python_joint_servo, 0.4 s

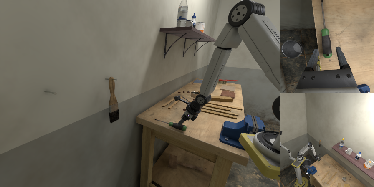R joints 53 34 134 -21 -19 166, 366 -300 64, 39 -33 -86, -34 -92 19, 48. Camera 443 409 440, 22 -92 -32, -97 -25 3
arm.servo_j([0.921, 0.593, 2.340, -0.360, -0.335, 2.896])
arm.gripper.move(0.048)

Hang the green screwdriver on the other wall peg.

arm.servo_j([0.924, 0.611, 2.336, -0.340, -0.347, 2.873])
